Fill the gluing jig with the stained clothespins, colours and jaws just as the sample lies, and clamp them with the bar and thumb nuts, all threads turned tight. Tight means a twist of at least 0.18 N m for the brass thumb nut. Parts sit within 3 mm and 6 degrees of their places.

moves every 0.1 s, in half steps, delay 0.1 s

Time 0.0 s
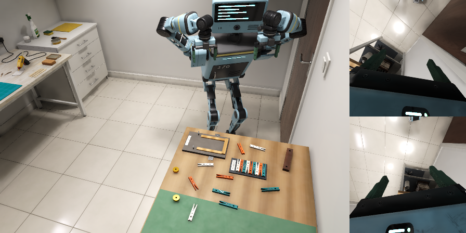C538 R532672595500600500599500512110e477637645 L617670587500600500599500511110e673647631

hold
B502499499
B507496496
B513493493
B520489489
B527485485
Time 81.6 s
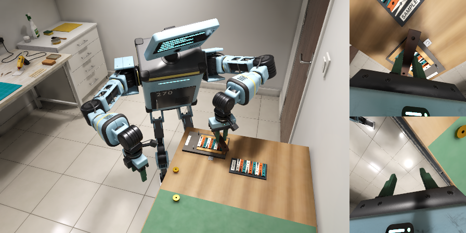C538 R445714422501600501569500427062e398672482 L534714472500600500400500496025e591650520

R481498484 L395500529501586503500e439500461
L402500528501564503500
L425500522500536500500
R503498499 L453498512500514500500
L479500505
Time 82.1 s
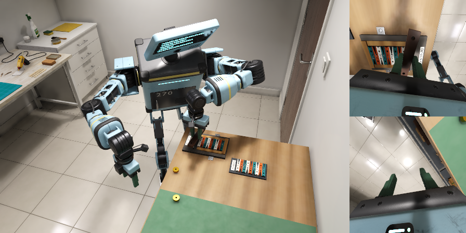C538 R441714419500600500569500428062e398671481 L509714479501600500415501553025e577650512

hold
L500500500
hold
B500499501
B500496510
B501491525
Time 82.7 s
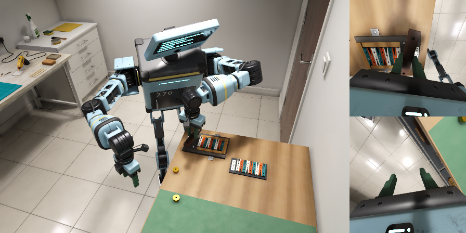C538 R442714418500600500570500428062e399671480 L508714479500600501415500553025e577650513

B502485542
B502481555
B502478563
B502477564
B502478561
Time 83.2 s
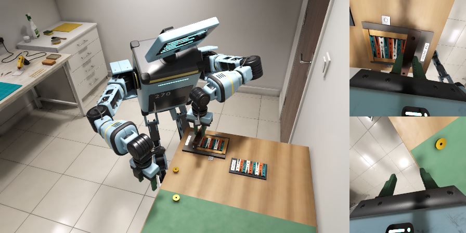C538 R465714411500600500582500442062e413671463 L519714483500600500407500536025e581650531

B502482552
B502487538
B501493520
hold
hold
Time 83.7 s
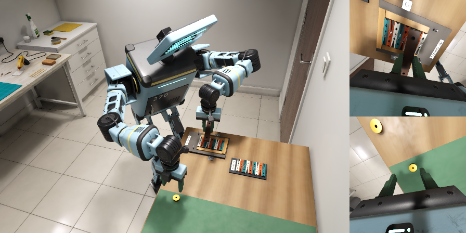C538 R485714409500600500589501455062e424671454 L527714487500600501403500522025e582650542

hold
hold
hold
R505502490500482500500 L486500497500504500500
R510508482500464500500 L468500492500508500500
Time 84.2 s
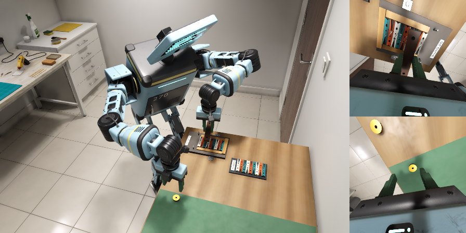C538 R484714409500600500590500456062e424671454 L527714487500600501403500523025e581650541

R513532482500446500500 L444504487500510500500
R507554487500438500500 L430508484500512500500
R502552493500456500500 L442516486500510500500
R500534497499480499500 L468520492
R503514500 L487514498
